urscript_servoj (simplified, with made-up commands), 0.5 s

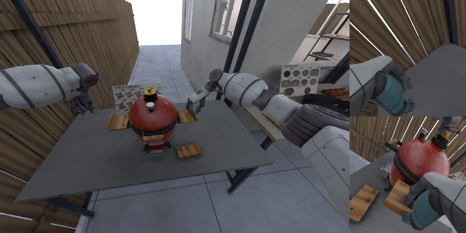R joints 99 20 -81 59 115 -78 -76, 812 8 233, -1 2 -100, -34 94 2, 8, tips 21 44 153, 34 72 154, 9 72 154. L joints 108 75 -92 97 59 -105 124, 628 651 287, 2 -2 -100, 25 -97 3, 26, tips 22 -35 153, 33 -81 154, 9 -82 154. Torso joints 493. Base. Head 12 41. Camera 190 17 728, 74 15 -66, 20 -98 0
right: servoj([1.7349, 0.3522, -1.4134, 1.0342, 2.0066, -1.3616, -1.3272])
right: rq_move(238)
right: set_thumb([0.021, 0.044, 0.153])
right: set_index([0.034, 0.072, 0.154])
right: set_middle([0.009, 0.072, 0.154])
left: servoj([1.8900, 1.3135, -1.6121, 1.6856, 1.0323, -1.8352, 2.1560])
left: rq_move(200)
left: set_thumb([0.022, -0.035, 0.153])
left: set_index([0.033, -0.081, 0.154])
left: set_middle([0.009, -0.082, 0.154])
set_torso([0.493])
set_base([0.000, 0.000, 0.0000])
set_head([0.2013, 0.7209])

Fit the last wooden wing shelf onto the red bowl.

right: servoj([1.7342, 0.3520, -1.4139, 1.0338, 2.0067, -1.3626, -1.3282])
right: rq_move(231)
right: set_thumb([0.021, 0.042, 0.153])
right: set_index([0.033, 0.073, 0.155])
right: set_middle([0.008, 0.073, 0.154])
left: rq_move(199)
left: set_middle([0.009, -0.081, 0.154])
set_head([0.1988, 0.7208])
